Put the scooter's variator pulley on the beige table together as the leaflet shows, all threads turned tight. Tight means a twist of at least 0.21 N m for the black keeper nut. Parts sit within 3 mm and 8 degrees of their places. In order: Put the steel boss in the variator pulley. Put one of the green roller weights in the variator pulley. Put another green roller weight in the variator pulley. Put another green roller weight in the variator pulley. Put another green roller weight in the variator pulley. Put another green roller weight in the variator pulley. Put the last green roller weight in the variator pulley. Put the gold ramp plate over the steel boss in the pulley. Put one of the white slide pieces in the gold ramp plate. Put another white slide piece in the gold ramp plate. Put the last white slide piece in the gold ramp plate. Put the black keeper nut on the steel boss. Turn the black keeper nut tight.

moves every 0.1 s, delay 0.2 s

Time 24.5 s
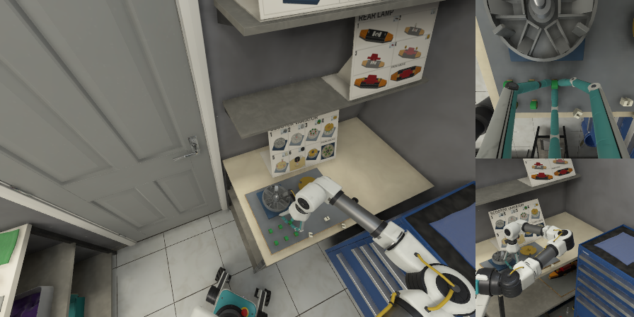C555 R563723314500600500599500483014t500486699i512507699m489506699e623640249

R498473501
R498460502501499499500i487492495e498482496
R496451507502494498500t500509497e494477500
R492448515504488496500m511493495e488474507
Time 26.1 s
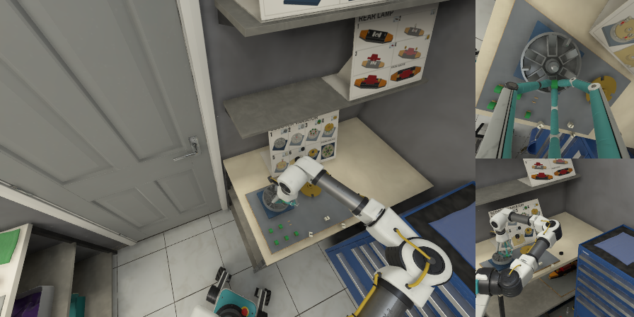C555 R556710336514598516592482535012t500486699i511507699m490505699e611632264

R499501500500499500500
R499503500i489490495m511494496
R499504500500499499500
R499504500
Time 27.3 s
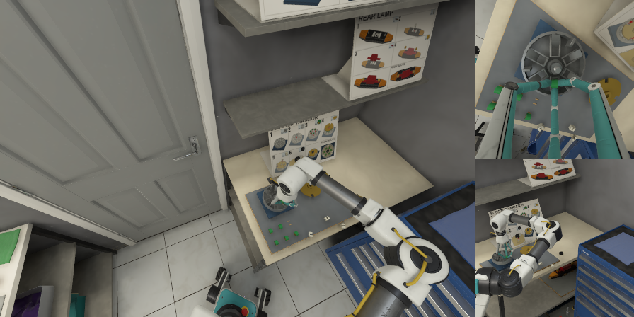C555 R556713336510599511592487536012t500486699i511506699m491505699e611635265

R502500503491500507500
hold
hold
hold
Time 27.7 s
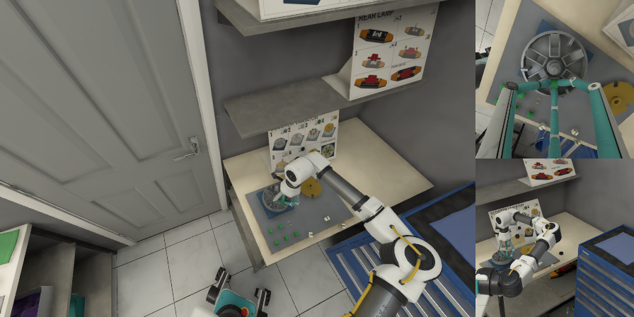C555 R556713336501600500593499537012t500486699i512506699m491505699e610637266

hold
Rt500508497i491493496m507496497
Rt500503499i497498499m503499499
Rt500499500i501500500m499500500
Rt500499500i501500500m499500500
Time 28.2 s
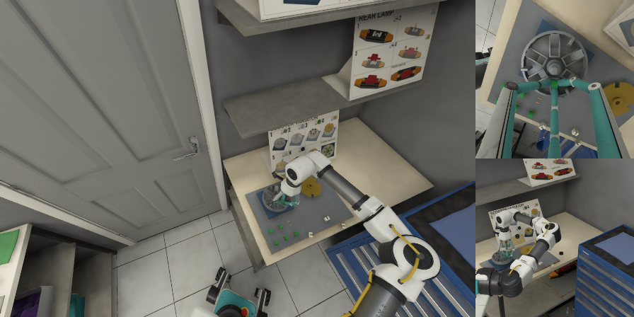C555 R556713336501600500593499537013t500486699i512506699m491505699e610637266

Rt500498500i501500500m498501500
Rt500498500i502501500m498501500
Rt500497500m498501500
Rt500498500i502501500m497502500
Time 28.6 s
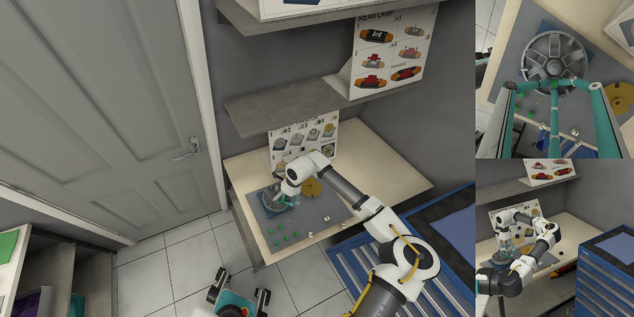C555 R556713336501600500593499537018t500483699i514507699m488506699e610637266

R499497500i501501500m496502500
R499488500t500501500
R498478497500501500500m497502501
R496472487500508500500t500500501
R493472473500516500500i501501500
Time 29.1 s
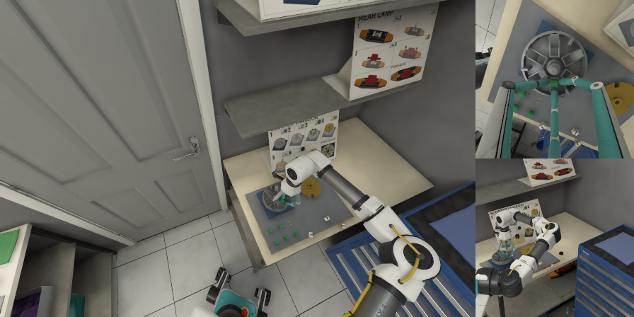C555 R556712336501600499593499537023t500482699i516509699m485508699e610636266

R491479454500527500500t500499500
R489490441500535500500t500499500e520488470
R488508438500537500500
R489525443500534500500
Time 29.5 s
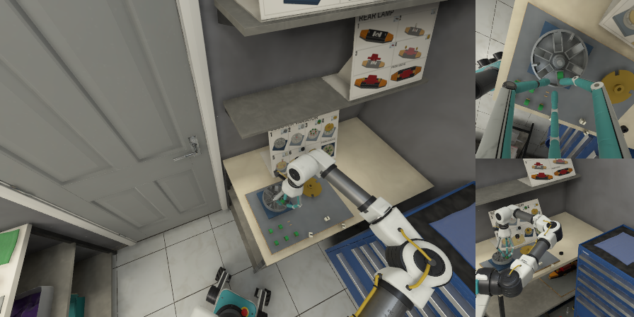C555 R555704327501600500598499519025t500481699i517510699m484509699e614632259

R491537459500524500500
R494540475499515501500
R496529488
R498516496
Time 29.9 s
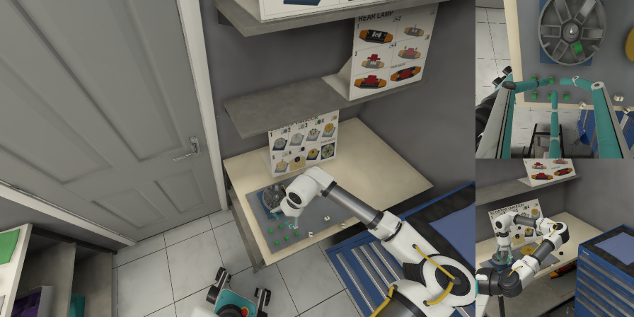C555 R552712311501600500599499486025t500481700i517510699m484509699e619634254

hold
R499501499
hold
hold
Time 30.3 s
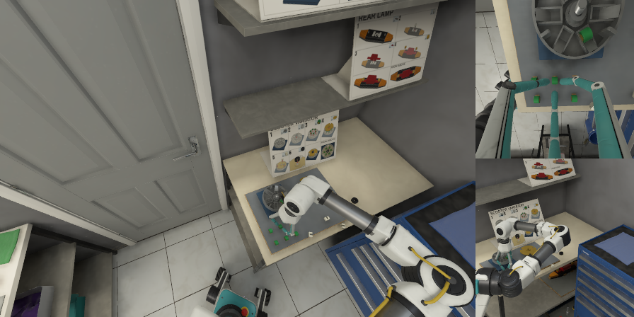C555 R551718309500600500598500481025t500481700i517510699m484509699e620636254

R499506500500499499500
R499512500
R499517500
R498516500500499500500
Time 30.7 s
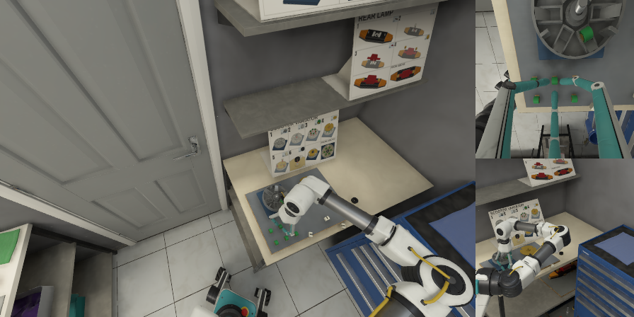C555 R551719309500600499598500482025t500481700i517510699m484509699e619637255

R498511499e502504499
hold
hold
hold
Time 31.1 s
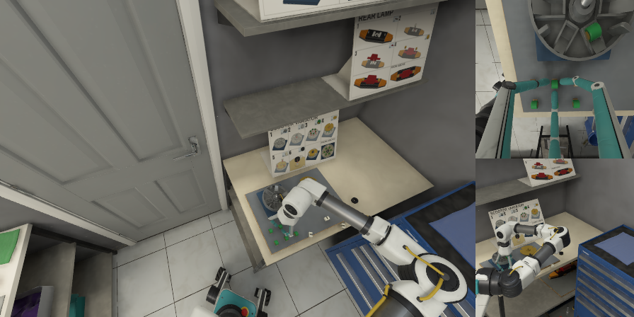C555 R551724309500600499599500483025t500481700i517510699m484509699e619638255

hold
R499499500t500505500i496498500m504498500
hold
Rt500505500i496498500m504498500
Rt500505500i496498500m504498500
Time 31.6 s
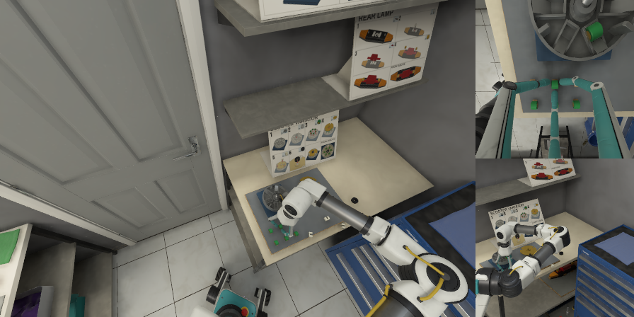C555 R551724309500600499599500483018t500485700i514508699m487508699e619638255

Rt500501500i500499500m504498500
Rt500502499i498498499m502499499
Rt500507497i492495497m507496497
Rt500511496i487492495m511493495
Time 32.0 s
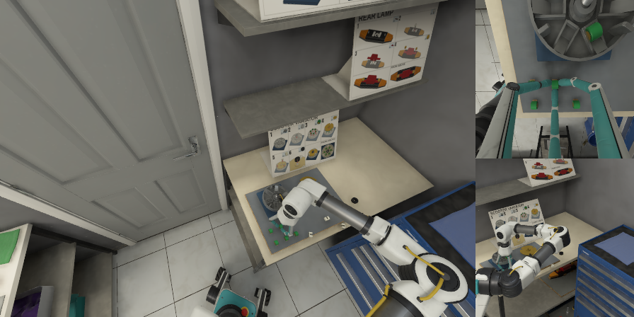C555 R551724309500600499599500483016t500486700i513508700m489507700e619638255

R499494500t500511496i485491494m513492495
R499484500
R499470501501502500500m512493495
R498456502501505500500i487490495
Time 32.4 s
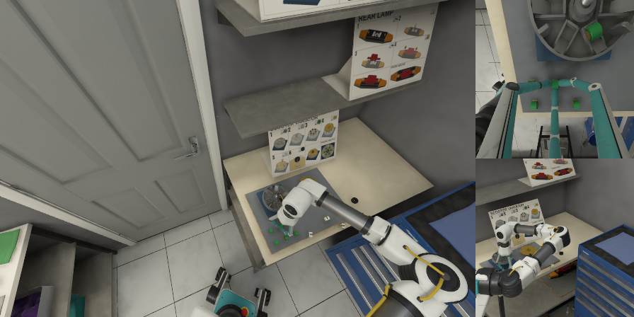C555 R551723309500600499599500483012t500488699i512508699m490506699e619638255

R495449507502513501500
R492450514503524501500e493476499
R489459522504537503500e491477503
R486472529505548504500e488481507
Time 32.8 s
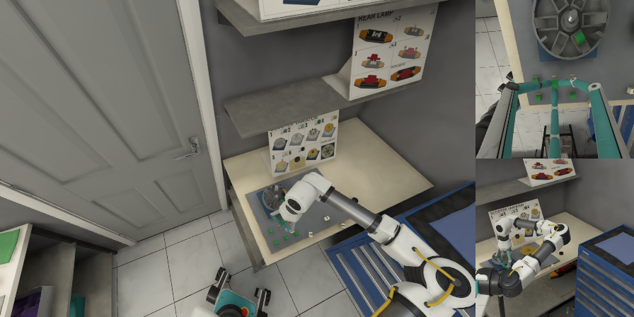C555 R550709312499600502596501472012t500488699i512508699m490506699e618631254

R485484534505556506500e489488510
R484493536505559507500e489492512
R484498537505561509500e488494512
R484500537505561510500
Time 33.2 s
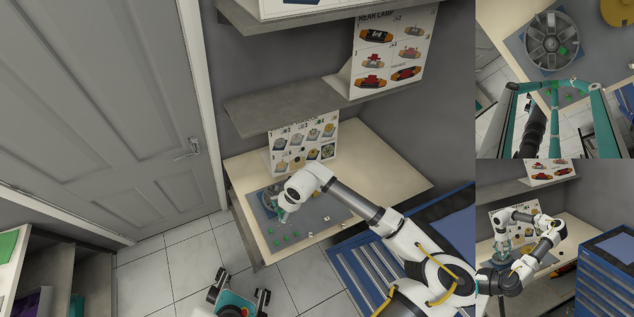C555 R546702322497600508566508426012t500488699i512508699m490506699e614626257

R484505534505557510500
R486510531504550510500
R489517524503539508500
R493522516502527506500
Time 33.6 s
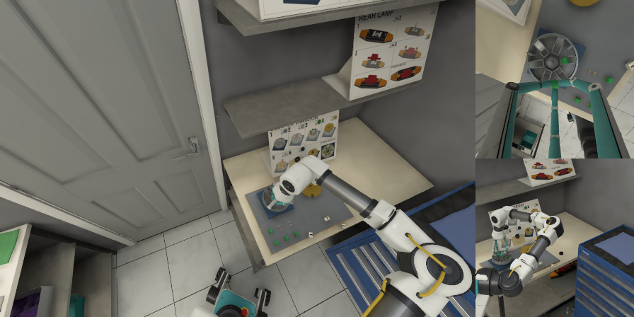C555 R541703333493599515509516402012t500488699i512508699m490506699e610624261

R495520508
R497513503501507502500
Rt500510497i487489494m512494495
hold
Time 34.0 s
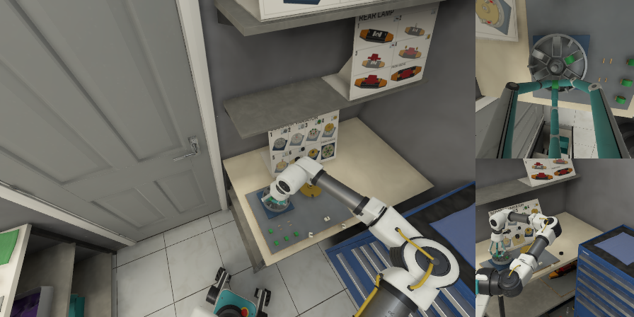C555 R540709337492598519485517403012t500488699i512508699m490506699e609627263

hold
hold
R498502500
R498504501500501500500
R498505501
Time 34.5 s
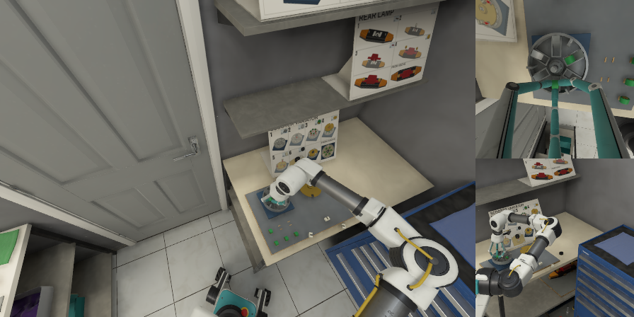C555 R540710338492598519484518403012t500488699i512507699m491506699e609627263

R499504501
R500502498500500500500
R500501496
R500501496499500500500
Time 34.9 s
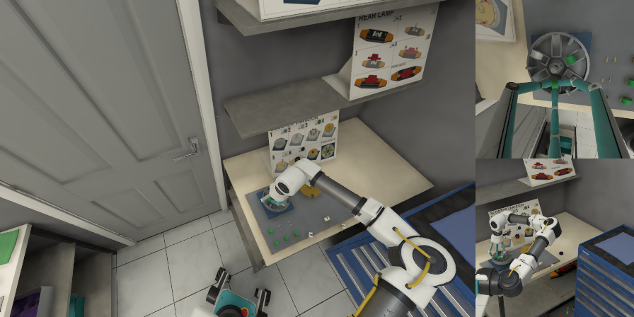C555 R540711338492598519483517403012t500488699i512507699m491506699e609628263

R499502498497500499500
R498502502493500497500
R497503505488500495500
R496501507486500494500m510495496
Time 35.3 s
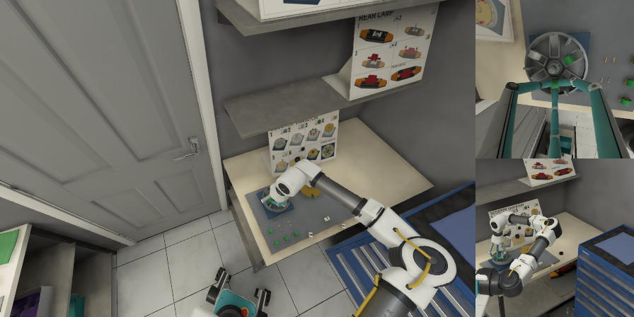C555 R540712337492598517484516403012t500488699i512507699m491506698e608628264

R495501506486500494500
R496499504490500496500
R497499502494500497500
hold
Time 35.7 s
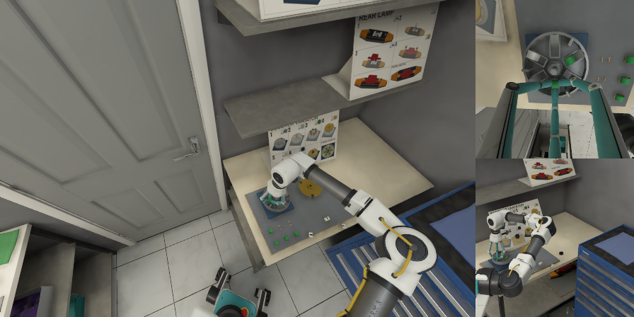C555 R540713338498600503484503401012t500488699i512507699m491506698e601629272

hold
Rt501510497m509494497
hold
Rt501508498i490492496m507495498
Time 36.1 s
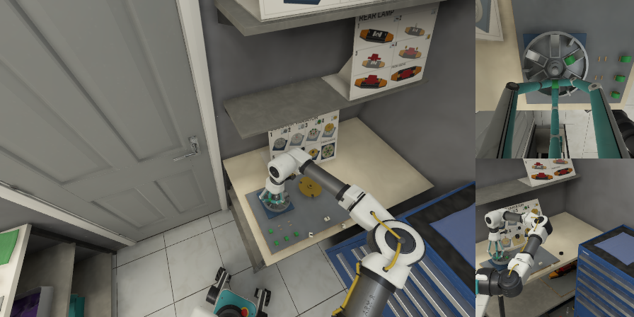C555 R540713338500600499484499401012t500488699i512507699m491506698e599629273

Rt500503499i497497499m503499499
Rt500499500i501500500m500501500
Ri501500500m499501500
Rt500498500i501501500m498501500
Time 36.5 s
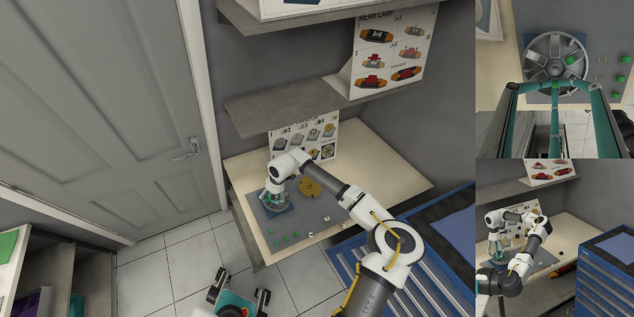C555 R540713338500600499484499401013t500487699i513508699m491506699e599629273

Rt500498500i502501500
Rt500497500i503501500m497502500
R499499499t500497500m497502500
Ri501500500m496502500
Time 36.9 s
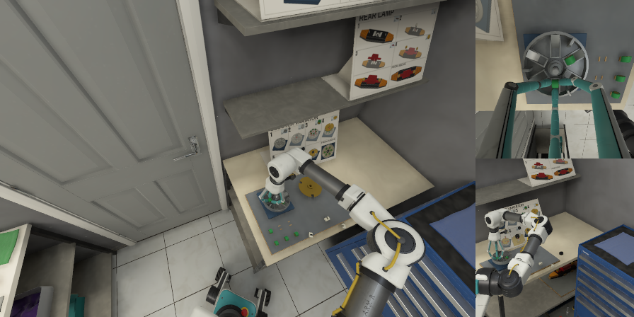C555 R540713338500600499484499401019t500484699i515509700m489507699e599629273

hold
R499497499
R498488499m497501501e500494497
R498477498500498500500m497501501e499489496
R498472493500491500500
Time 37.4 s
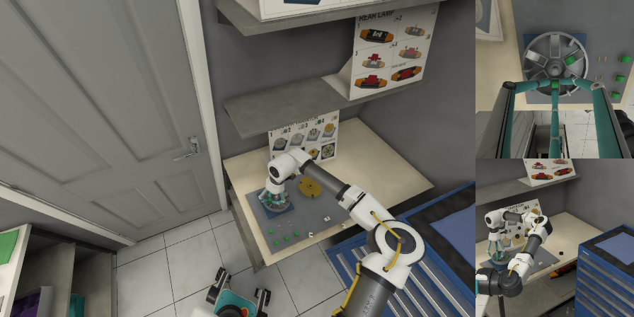C555 R540712338500600499484499401024t500482699i517509700m485509699e599628273

R499473485500481500500t500499500
R499481473500466500500
R499488462500453500500
R498493454500442500500
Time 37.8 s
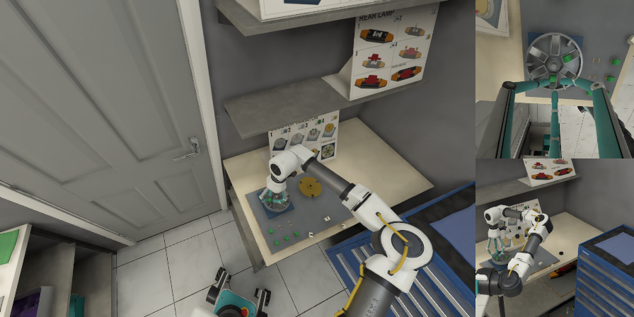C555 R540705335500600499501499400025t500481699i517509700m484510699e601624270

R498497450500436500500e525506478
R499499448500433500500e524508479
R498502448500433500500e524511479
R498513452500438500500e521517484
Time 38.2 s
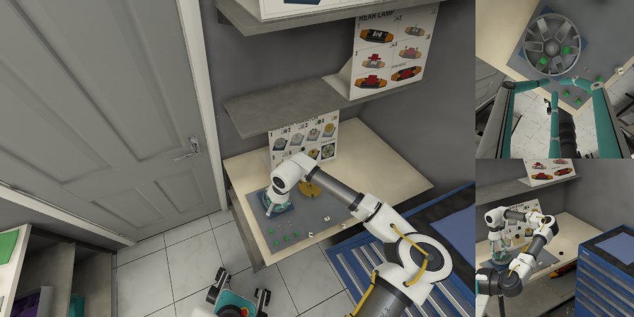C555 R539703320500600500562500421026t500481699i517509700m484510699e608626264

R498525458499446500500e517520489
R499536470499461499500
R499539481499476500500
R498530490500488500500
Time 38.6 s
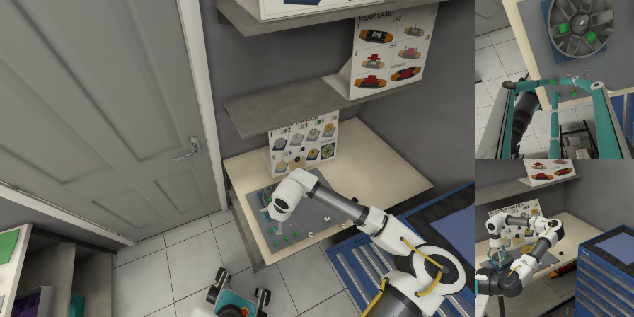C555 R539710307500600500596500471026t500481699i517509700m484510699e614631260

hold
R498506498500498500500
hold
hold
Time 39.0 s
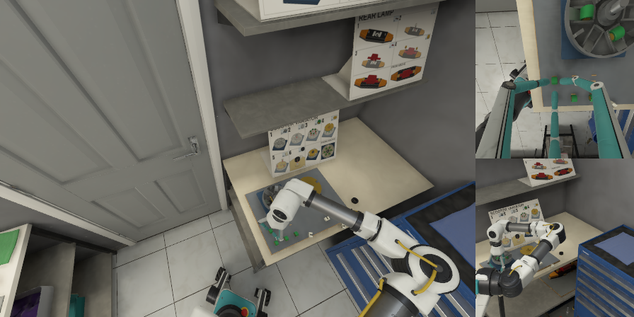C555 R539717304500600500598500482026t500481699i517509700m484510699e615635260

hold
R499506500
R499512500500499500500
R499517500
R499516500
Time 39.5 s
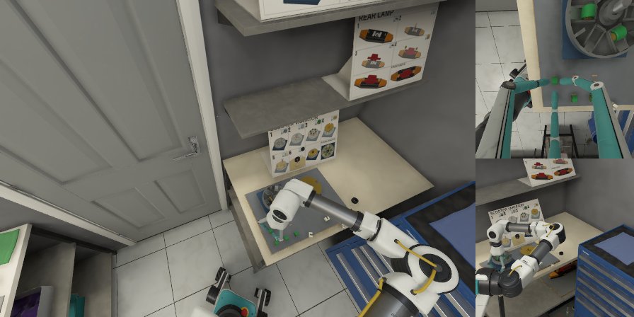C555 R539718304500600500598500482026t500481699i517509700m484510699e615636260

R499511499
hold
hold
hold
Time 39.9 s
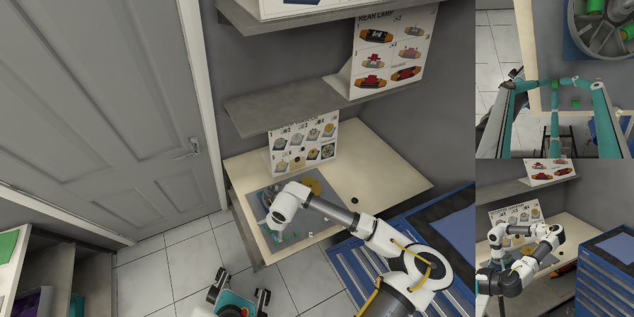C555 R539723304500600499598500483026t500481699i517509700m484510699e615638261

hold
Rt500503500i497499500m502499500
Rt500505500i495498500m504498500
Rt500505500i495498500m504498500
Rt500505500i495497500m504498500
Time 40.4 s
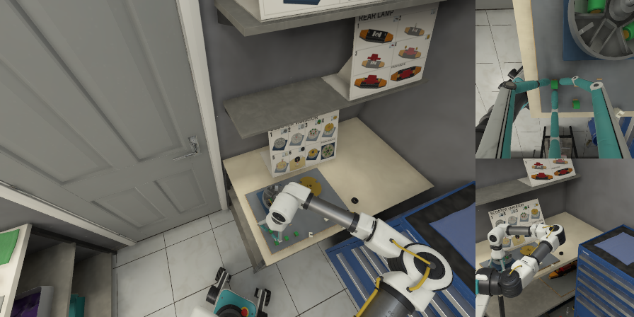C555 R539724304500600500598500483020t500484699i514508700m486509699e615638261

Rt500500499i499499500m504498500
Rt500499500m504497500
Rt500505498i494496497m504497498
Rt500511497i488493495m507496496
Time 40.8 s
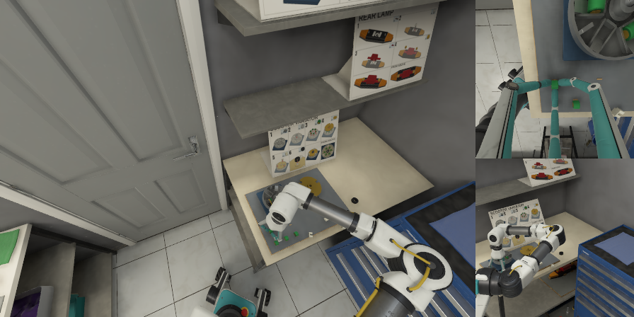C555 R539724304500600500598500483016t500485699i513508700m489506700e615638261

R499497500
R499488500i490492497
R499475500500501500500t500507498i491491496m507496498
R499459503501506499500e498479494
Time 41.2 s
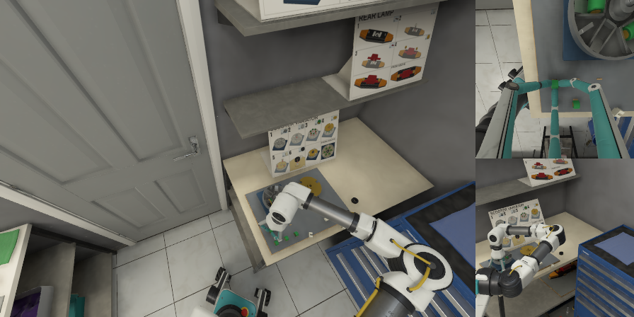C555 R539723304500600500598500483012t500488699i511508699m490506698e615638261

R499448507501513499500t500508498i491490496e496471493
R499448515502527498500
R498455522503541498500
R499469530504554499500t500509497i490490495m507496497
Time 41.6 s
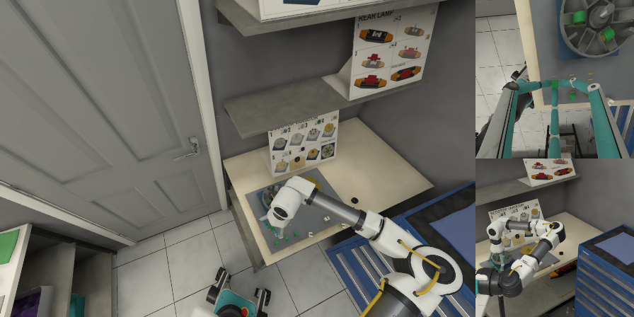C555 R539709306501600501596500471012t500487699i511507700m491506699e614630259

R499482534505561499500t500510497i489490495m508495497
R499491536506565500500t500511496i487489494m510495496e482483510
R499497537507567500500t500512496i487488494m510494496
R499498538508568501500
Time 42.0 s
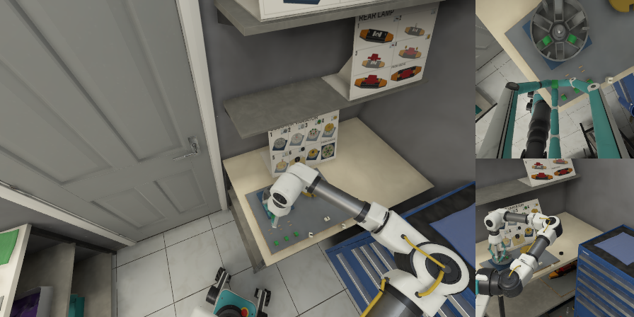C555 R539702316503600504561501421012t500487699i511507700m491505699e608623261

R499499537509568501500t500511496
R500499538509568502500
R499499538510568503500e480489512
R500500538511568504500
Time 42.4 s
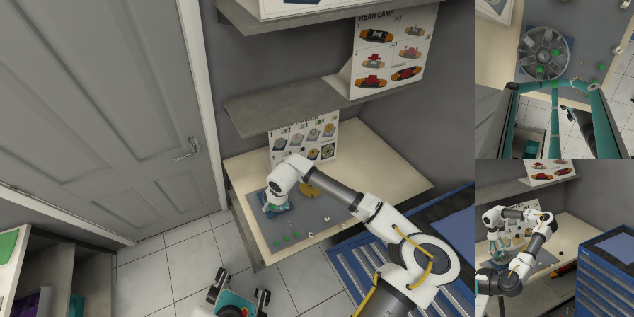C555 R540701329507599508492509401011t500487699i511507700m491505698e602619265

R499502537512567505500
R500507534511562505500
R499512530510554505500
R500519522508540503500
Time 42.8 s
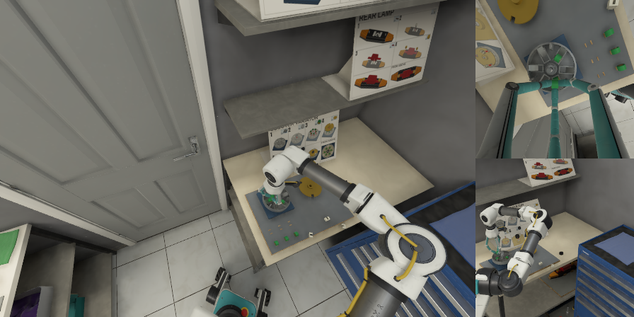C555 R541702341510599513428517432011t500487699i511507700m491505698e596616270

R499523514505526502500
R499518507503514501500
Ri488487494
hold
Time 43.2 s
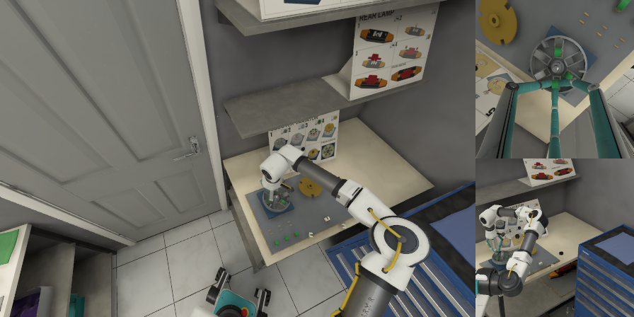C555 R541709347513598516409518463011t500487699i511507700m491505698e593618273

R499500499501500500500
hold
Ri487487494m508495497
R499499499
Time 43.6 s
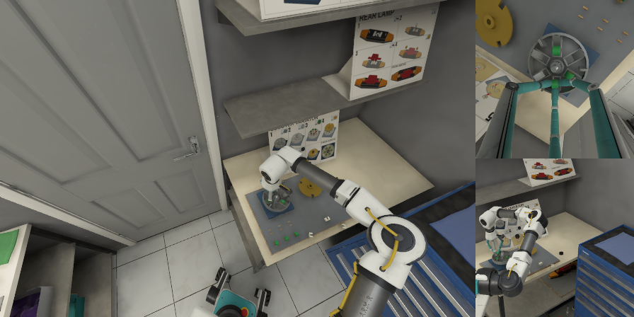C555 R541710347513598516408518465011t500487699i512507700m491505698e593618273

R498501499
R498504499
R498505499
R498504499
R497502498
